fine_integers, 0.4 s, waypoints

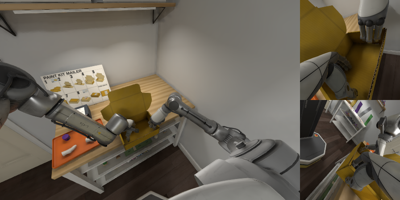R 486 -253 838, 21 2 -98, -17 98 -2, 3, tips 17 42 133, 25 62 134, 6 61 135, -11 60 131. L 504 -82 830, -15 8 -99, -84 52 17, 67, tips 12 -11 134, 24 -93 135, 7 -96 136, -11 -91 131. Base. Camera 129 -38 1457, 66 -32 -68, -43 -90 0
48559,-25325,83801,-2563,29172,-8,332,1730,4211,13251,2471,6236,13422,589,6088,13486,-1134,5960,13133,50387,-8189,82985,14891,-26582,-2228,6737,1209,-1087,13384,2449,-9309,13545,682,-9581,13604,-1107,-9099,13110,0,0,0

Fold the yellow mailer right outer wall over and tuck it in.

48502,-25345,83196,-2567,29185,-56,0,1932,7117,11845,2262,4694,12754,569,5013,13012,-1124,5584,12988,51026,-10049,89678,12199,-28053,-2373,6461,1258,-1091,13390,2468,-9197,13631,679,-9185,13517,-1106,-9113,13111,-3,-3,0
